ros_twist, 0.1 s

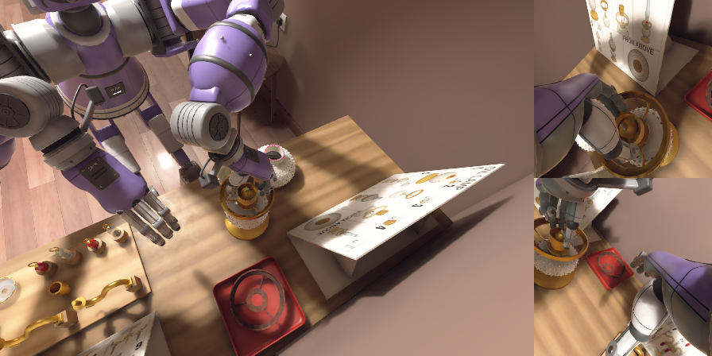R 499 -107 233, 0 0 -100, 97 24 0, 96, tips 15 -33 109, 22 127 109, 4 127 111, -12 128 107. L 569 85 171, -7 -16 -98, -44 -88 17, 55, tips 15 -12 125, 23 -81 125, 6 -82 126, -10 -40 66. Camera 778 -81 672, -36 38 -85, 65 76 7

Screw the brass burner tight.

right_twist: {linear: {x: 0.000, y: 0.000, z: 0.000}, angular: {x: 0.00, y: 0.00, z: 0.00}}
right_gripper: {position: 0.096}
right_thumb: {thumb_x: 0.000, thumb_y: 0.000, thumb_z: 0.000}
right_index: {index_x: 0.000, index_y: 0.000, index_z: 0.000}
right_middle: {middle_x: 0.000, middle_y: 0.000, middle_z: 0.000}
right_ring: {ring_x: 0.000, ring_y: 0.000, ring_z: 0.000}
left_twist: {linear: {x: -0.005, y: 0.001, z: -0.006}, angular: {x: 0.01, y: -0.01, z: 2.23}}
left_gripper: {position: 0.055}
left_thumb: {thumb_x: 0.000, thumb_y: 0.000, thumb_z: 0.000}
left_index: {index_x: 0.000, index_y: 0.000, index_z: 0.000}
left_middle: {middle_x: 0.000, middle_y: 0.000, middle_z: 0.000}
left_ring: {ring_x: 0.000, ring_y: 0.000, ring_z: 0.000}
